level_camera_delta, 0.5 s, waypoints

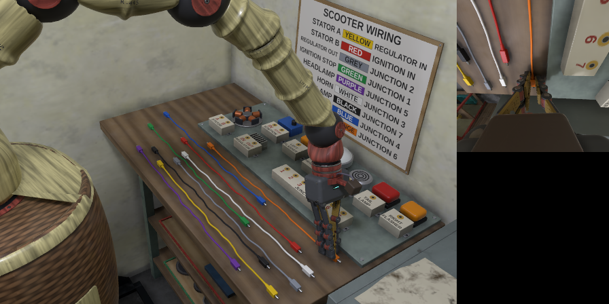R 234 782 768, 11 94 -32, 83 9 54, 11. Base. Camera 806, 0 56 83, 100 0 0

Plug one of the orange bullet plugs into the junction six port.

R499420519534533460489
